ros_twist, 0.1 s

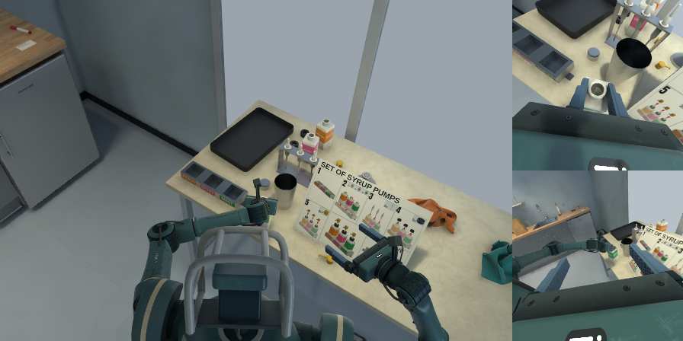R 320 -211 444, 64 73 -23, 75 -67 -3, 110. L 640 67 142, 77 4 -63, 4 -100 -1, 33. Base. Camera -372 -108 1420, 66 13 -74, 21 -98 1

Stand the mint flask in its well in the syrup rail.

right_twist: {linear: {x: 0.000, y: 0.000, z: 0.000}, angular: {x: 0.00, y: 0.00, z: 0.00}}
right_gripper: {position: 0.110}
left_twist: {linear: {x: 0.000, y: 0.000, z: 0.000}, angular: {x: 0.00, y: 0.00, z: 0.00}}
left_gripper: {position: 0.023}
cmd_vel: {linear: {x: 0.000, y: 0.000}, angular: {z: 0.00}}
